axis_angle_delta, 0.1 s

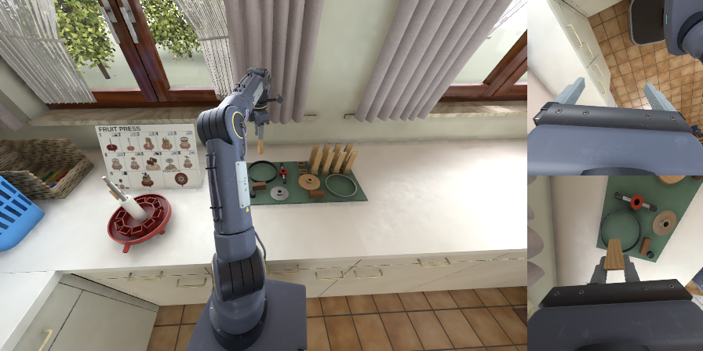R 95 -739 231, 0 0 -100, -52 86 0, 27. L 450 161 385, -1 0 -100, -97 26 1, 110. Base. Head -82 46. Camera -17 -82 663, 10 -69 -72, -99 -14 0

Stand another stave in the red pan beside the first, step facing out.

right position: 4.7 1.6 1.3; rotation: 0.02 0.00 1.00 26.5; gripper: 0.0
left rotation: -0.91 0.42 0.01 0.1
base: 0.0 0.0 0.0
head: 0.1 0.0
